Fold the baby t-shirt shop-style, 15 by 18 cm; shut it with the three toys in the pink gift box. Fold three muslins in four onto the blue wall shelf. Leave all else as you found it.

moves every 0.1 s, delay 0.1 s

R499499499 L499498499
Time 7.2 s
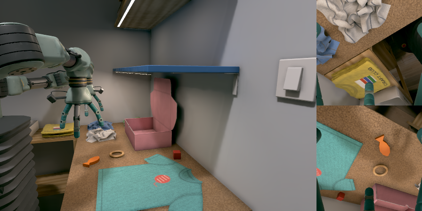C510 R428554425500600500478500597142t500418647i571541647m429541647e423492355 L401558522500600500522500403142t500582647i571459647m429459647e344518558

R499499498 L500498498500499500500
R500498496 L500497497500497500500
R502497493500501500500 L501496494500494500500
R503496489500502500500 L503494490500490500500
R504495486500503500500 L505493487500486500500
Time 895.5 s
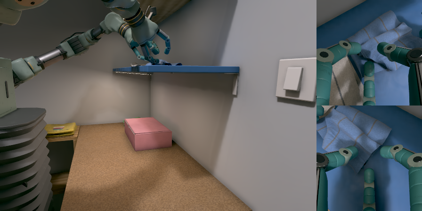C510 R500487438546562564552539424039t500472647i524514647m476514647e439461339 L493482471576560475501460408030t500522646i519489646m480488646e391469520

R491495497498502501500t500498500i501501500m499501500 L487489497499497496500
R491495497499502501500i501501500 L486491497499498497500
R491495499498502501500t500498500i502501500m498501500 L486492497499498498500
R491495500498502501500m499501500 L486493498499498498500
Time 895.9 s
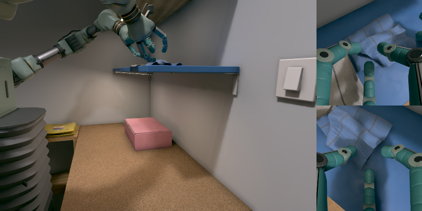C510 R496485436547564561549538422043t500470647i525515647m475515647e437458339 L488478470580556477503459409030t500522646i519489646m480488646e386466523

R491493502498502501500t500499500i502501500m498501500 L486494499
R490492503t500499500 L485494499500499499500
R490491505498501502500t500498500m498501500 L484494499500499499500
R489490506498501502500i501501500 L484495500500499499500
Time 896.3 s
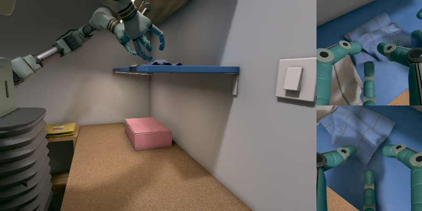C510 R494484437547566558547537420046t500469647i527516647m473516647e435456340 L484477470581554478503458409030t500522646i519489646m480488646e383465525

R490490506498502502500t500498500i501501500 L484496501500499499500
R491491507498502501500i501501500 L485497501
R493493506 L488497500
R494495504499501501500 L491498499
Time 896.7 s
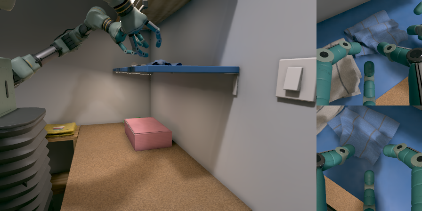C510 R491480440547569556544536418049t500467647i528516647m472516647e433452343 L478476470582553479504458409030t500522646i519489646m480488646e379464527

R496497502 L495499499
Re499498505 L497499499
R499498499
hold
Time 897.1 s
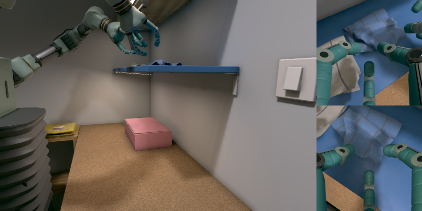C510 R490480441546570555543536417049t500467647i528517647m472516647e433451345 L477476470582553479504458409030t500522646i519489646m480488646e378464528

hold
hold
hold
L499499499
R500499499 L500499499
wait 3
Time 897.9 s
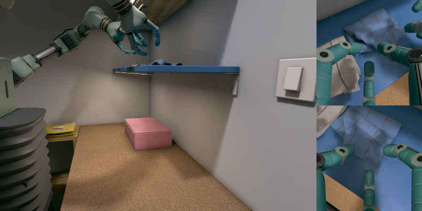C510 R490480441546570555543536417049t500467647i528517647m472516647e432451345 L477476470582553479504458409030t500522646i519489646m480488646e378464528

R494499498 L494499498
R488499496 L489499497
R477498492 L480499495500499499500
R468498489 L473499493
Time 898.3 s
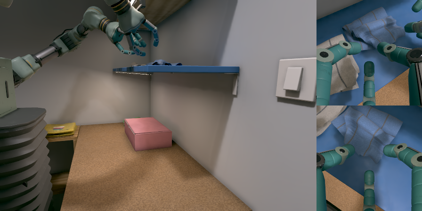C510 R488480440546570555543536417049t500467647i528517647m472516647e432450344 L475476470582553479504458409030t500522646i519489646m480488646e377464528

R460499486 L465500492
R457499485 L463502491
R459499485 L464504492
R464499485 L468506492
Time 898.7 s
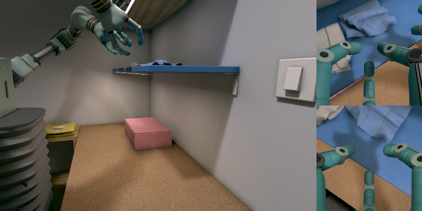C510 R473480435547569555544536418049t500467647i528517647m472516647e426447336 L462477467583553480504458409030t500522646i519489646m480488646e371462531

R472500487 L473506493e488498505
R478501488500501501500 L477507494500501501500e489498504
R483503488501502503500 L480509496501501502500
R485507488501504504500e494499490 L481511498502501503500t500501500i501500500
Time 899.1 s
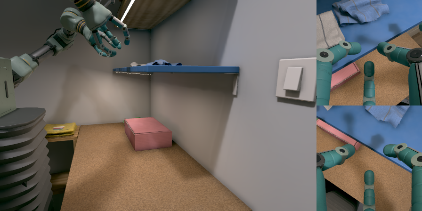C510 R463480430547569555543537417049t500467647i528517647m472516647e421446330 L453479465582553479504458409030t500522646i519489646m480488646e366462534

R487511488502506506500e495500491 L482513499503501504500
R488514487503508508500t500501500 L483516500504502505500
R489518487504511510500 L483519501505502507500
R490521487504512511500i500499500 L484520502505502507500
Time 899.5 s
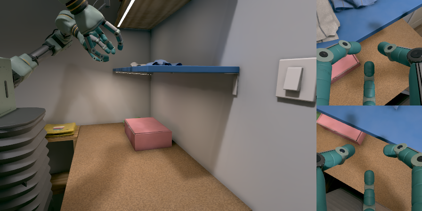C510 R458485425545572553532543415049t500467647i528517647m472516647e419446325 L446486465579558480505462408031t500523646i520489646m480488646e363461535

R491523487504514512500 L485521502506503508500
R492525488504514513500 L486523504506503508500t500501500i501499500m499500500
R493526489504515513500 L487524505506503509500
R493527490504516513500t500501500i499500500m501499500 L488525506506503509500
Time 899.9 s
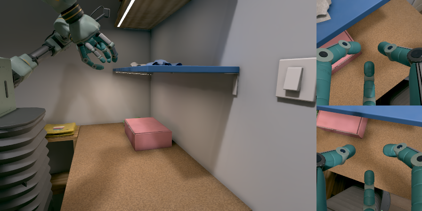C510 R455495421543576549509551414048t500468647i528516647m472516647e419448322 L440495466572567482505470405031t500524646i520488646m479488646e362462536

R494526491504516513500 L489525506506503509500
R494526492504516513500 L490525506505503509500t500501500m499499500
R495525493504516512500e506504502 L491525507505503509500
R495524495504515511500e506503504 L492524508504503508500
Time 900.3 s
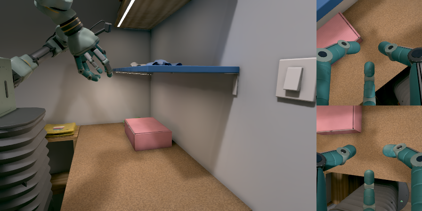C510 R453505417540580545482555418047t500469647i527516647m473515647e422451321 L436505469562577485504477403033t500525646i521488646m479488646e363464537

R495522497503514511500 L493523509504503507500
R495521498503514510500 L493523509503502507500
R496520499502513510500 L493524511503502507500
R496520499502513509500 L493525513503502507500i501500500
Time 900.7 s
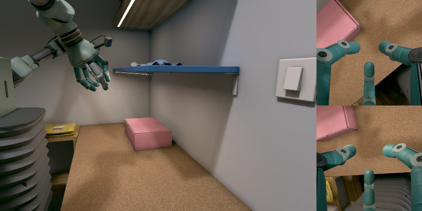C510 R452515416536584541456554428046t500469647i527516647m473515647e425453323 L434516473553584487503483401034t500525646i521488646m478487646e363468539

R496521499502513509500 L494526514503502507500
R496521499502513509500i499499500 L494527515503502507500
R497521498502513510500 L493527517503502507500e498511506
R497520498501513510500 L493527518503502507500e497510506
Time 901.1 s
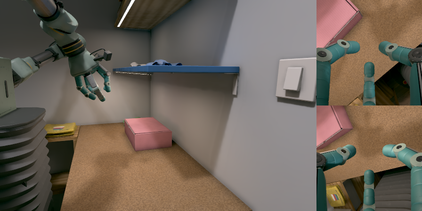C510 R450523416533587537441550437046t500469647i527515647m473515647e427454325 L432525478546588489501487401034t500525646i522488646m478487646e363471541

R497520499501514509500 L493527519503502507500
R497520500501514509500 L493527520503501507500t500501500i501499500
R497521500501514509500 L492527521502501507500
R497521499501514509500e510507509 L493527521502501507500
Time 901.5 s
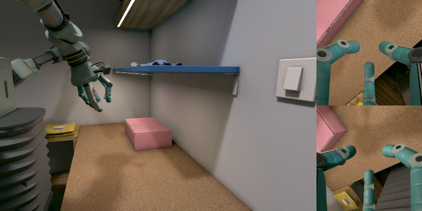C510 R450532415527590533422541452046t500469647i526515647m473515647e432458329 L429538487536593491500491400035t500526646i522487646m478487646e361477544

R498520499501514508500 L493527521502502507500
R498519499501514508500t500501500m501500500 L493526521503502507500
R498519499501514508500 L494525521503502506500
R498519499501514508500 L494524520502502506500
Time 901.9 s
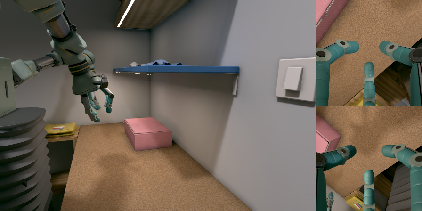C510 R449540415523593529411532468045t500470647i526515647m474515647e436461332 L426549495527596493498494400036t500526646i523487646m478487646e359482547

R498519499500514507500 L494523520502501506500
R498518499500514507500 L494522520502501505500
R498517499500515507500 L495520519502502505500
R499517499501515506500 L495519518502502505500
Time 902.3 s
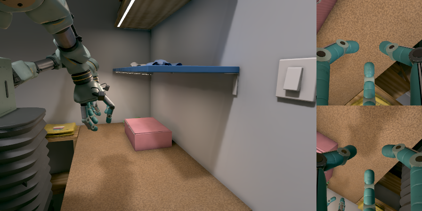C510 R449547415519595526404524484045t500470647i526515647m474515647e439464334 L424557502521598495497495400036t500526646i523487646m478487646e358486548

R499517500501515506500 L496518517502502504500
R499517501501515506500i499500500e509510510 L497518518502502504500
R498515502500515506500 L499517518502502504500
R498515502500515506500 L500517519502502504500
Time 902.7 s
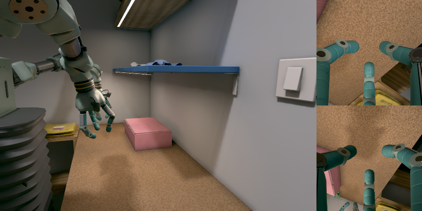C510 R448554415516596523401516504044t500470647i526515647m474515647e442468337 L423564509515599496494497400036t500526646i523487646m478487646e357489550

R498515503500515506500 L501516519502502504500
R498515503500515505500 L502515518502502503500
R498515503500515505500 L503515518502502503500
R498514504500516505500 L503514518502502503500
